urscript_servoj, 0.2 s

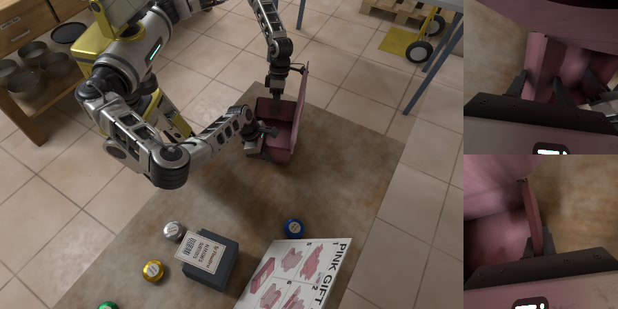R joints 90 32 -108 106 -125 66 -98, 501 -97 21, 48 3 -88, 5 -100 -1, 9. L joints 103 36 -117 94 -69 51 -128, 484 97 58, 8 -36 -93, 4 -93 37, 53. Torso joints 382. Base. Camera 552 -661 846, -17 54 -82, 96 27 -2
servoj([1.5641, 0.5595, -1.8766, 1.8473, -2.1768, 1.1532, -1.7074]) # right
rq_move(233) # right
servoj([1.8018, 0.6213, -2.0480, 1.6475, -1.2027, 0.8833, -2.2357]) # left
rq_move(132) # left
set_torso([0.382])
set_base([0.000, 0.000, 0.0000])

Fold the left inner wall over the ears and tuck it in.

servoj([1.5289, 0.5509, -1.8999, 1.8138, -2.2178, 1.1269, -1.6927]) # right
rq_move(236) # right
servoj([1.8759, 0.5346, -2.1639, 1.7203, -1.4367, 0.8217, -1.9964]) # left
rq_move(144) # left
set_torso([0.381])
set_base([0.000, 0.000, -0.0002])
